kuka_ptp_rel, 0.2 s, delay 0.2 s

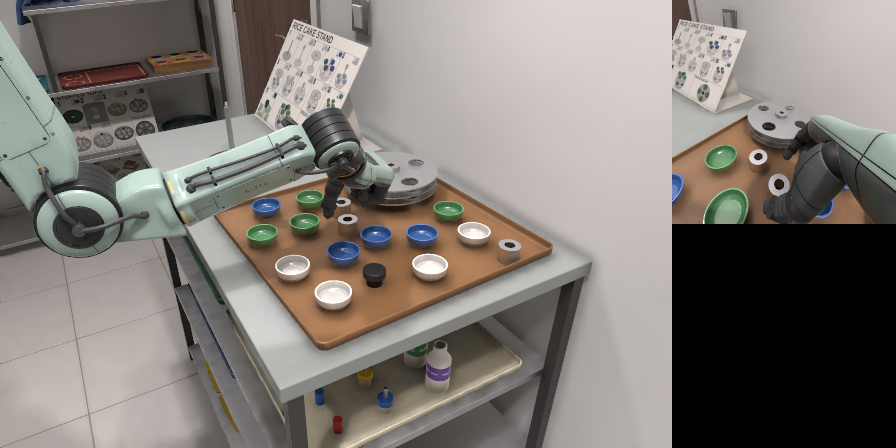R joints 26 9 94 34 -73 -14, 616 -90 72, 7 42 -91, 100 -9 3, 42, tips 20 14 149, 20 98 150, 8 53 90, -13 48 80. Torso joints 760. Base. Camera -34 -709 562, 61 61 -51, 69 -72 -3

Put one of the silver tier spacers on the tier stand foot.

PTP_REL {A1 0.06, A2 -0.06, A3 -2.73, A4 0.63, A5 2.28, A6 -1.77}
GRIP(27.6)
SET_thumb({thumb_x 0.1, thumb_y 7.0, thumb_z 0.0})
SET_index({index_x 0.0, index_y -7.2, index_z 0.0})
